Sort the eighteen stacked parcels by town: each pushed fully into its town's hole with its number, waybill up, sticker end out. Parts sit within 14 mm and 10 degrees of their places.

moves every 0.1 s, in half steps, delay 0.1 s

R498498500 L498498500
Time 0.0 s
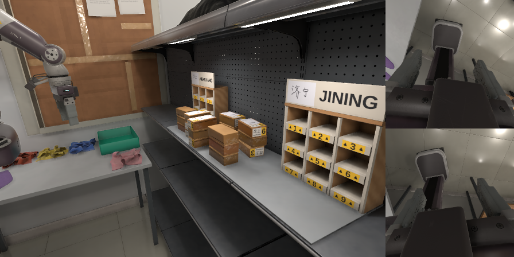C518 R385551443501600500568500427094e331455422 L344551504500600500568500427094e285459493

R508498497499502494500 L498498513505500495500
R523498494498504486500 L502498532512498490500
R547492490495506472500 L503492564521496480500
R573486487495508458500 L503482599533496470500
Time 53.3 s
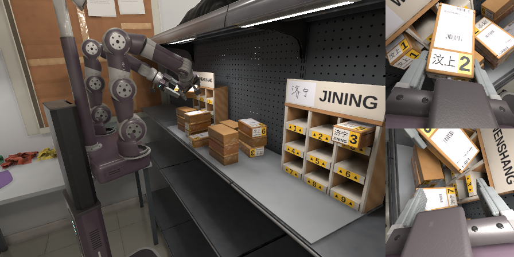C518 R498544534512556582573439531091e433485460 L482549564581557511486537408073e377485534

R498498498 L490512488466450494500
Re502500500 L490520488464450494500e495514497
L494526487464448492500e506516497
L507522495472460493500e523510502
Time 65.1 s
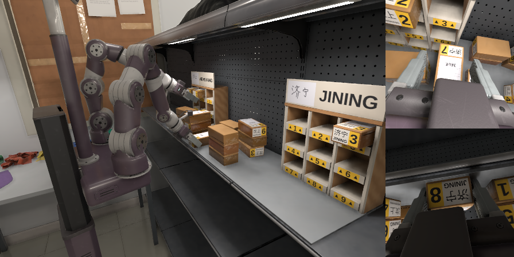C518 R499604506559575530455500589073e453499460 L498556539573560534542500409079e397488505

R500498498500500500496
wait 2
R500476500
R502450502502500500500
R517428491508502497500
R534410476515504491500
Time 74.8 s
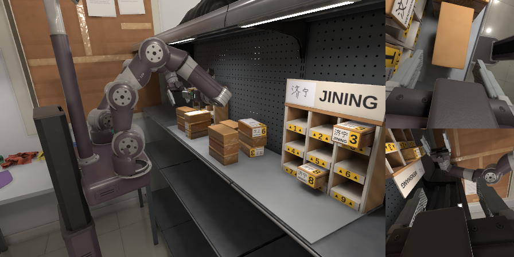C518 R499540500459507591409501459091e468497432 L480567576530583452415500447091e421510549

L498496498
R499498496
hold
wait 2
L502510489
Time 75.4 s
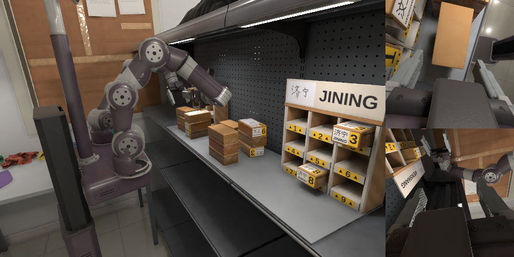C518 R499540499459507591409501459091e468497432 L479567576530583452415500447091e421510549

L507522483500502500500
L512532476
L515542471
L515544471
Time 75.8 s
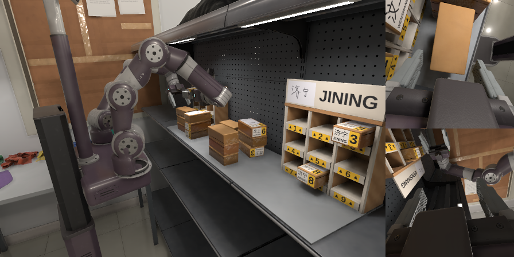C518 R499540499459507591409501459091e468497432 L482573572529583452415500447091e423510548

L512540474
L509530480
L506518487
L503508491
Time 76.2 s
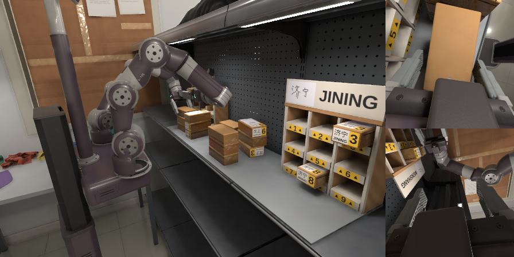C518 R499540499459507591409501459091e468497432 L485581568529583452415500447091e424511547

hold
hold
hold
L498498498500500500479
hold
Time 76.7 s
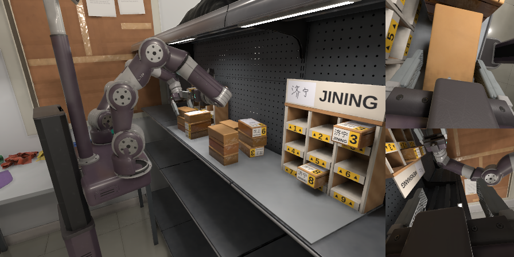C518 R499540499459507591409501459091e468497432 L485582567529583452415500447091e424511546

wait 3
L498498498500500500496
hold
hold
L498476500
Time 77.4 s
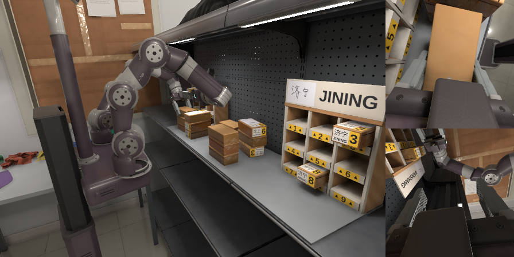C518 R499540499459507591409501459091e468497432 L485582567529583452415500447073e424511546

L498452500502500498500
L499434494502502489500
L498428478499504480500
L501436433482506477500
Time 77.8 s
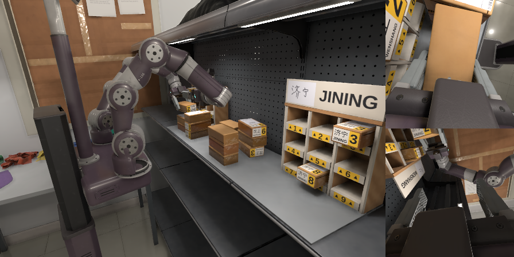C518 R499540500459507591409501459091e468497432 L485569565535581452415507449073e421506543

L507448387464508478500
L513456362454512480500
L515460355448514483500
L517462363448514483500
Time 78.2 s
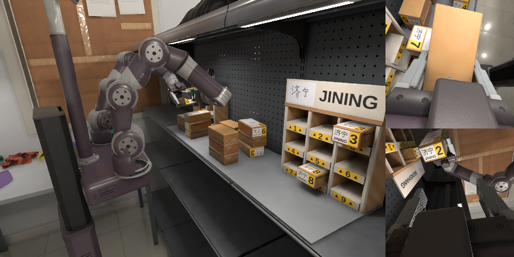C518 R499540499459507591409501459091e469497432 L488560538541556428412504453073e419501535

L513464378451512484500
L509470409461508488500
L505476438472506491500
L501486469485504495500
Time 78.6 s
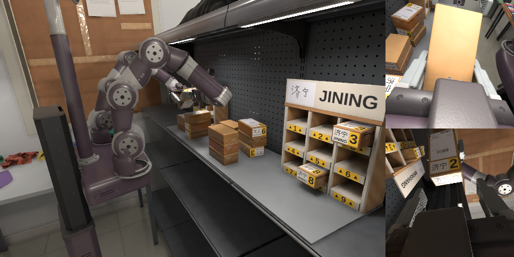C518 R499540499459507591409501459091e469497432 L490553518540530413409500458073e421501532

L498496490
L498500498498500500500
hold
R496500501
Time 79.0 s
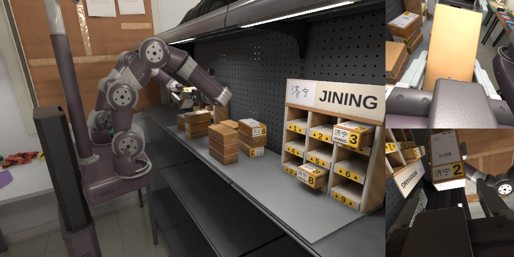C518 R499540499459507591409501459091e469497432 L491553517540527412409500459073e422501532

R494502511500498500500
R488506522
R481506534500498500500
R479504540
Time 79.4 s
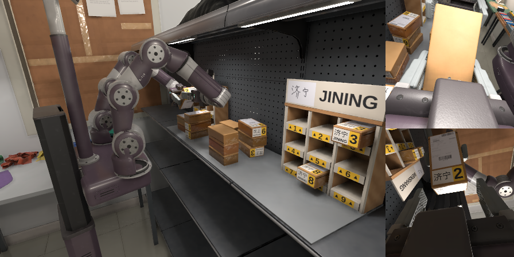C518 R497541504458507590410501457091e469497434 L491553517540528412409500459073e422501532

R479502540
R480500536
R484500527
R489500518
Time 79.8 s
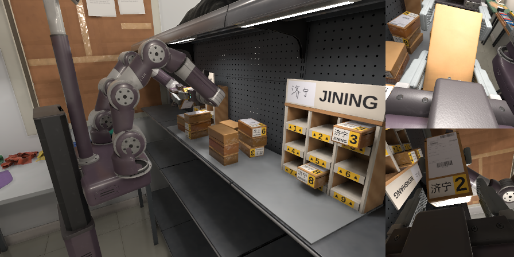C518 R493542512457507590410500457091e467497437 L491553517540527412409500459073e422501532

R493500507
hold
R498498498
hold
R498498498500500500479
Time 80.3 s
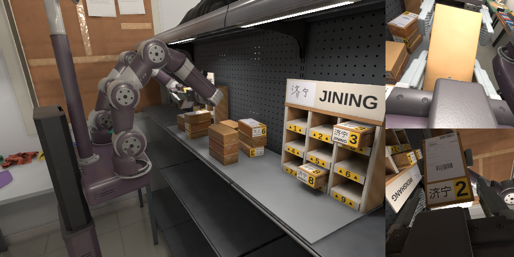C518 R493542513457507590410500457091e467497438 L491553517540527412409500459073e422501532

hold
hold
hold
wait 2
L498498498500500500518
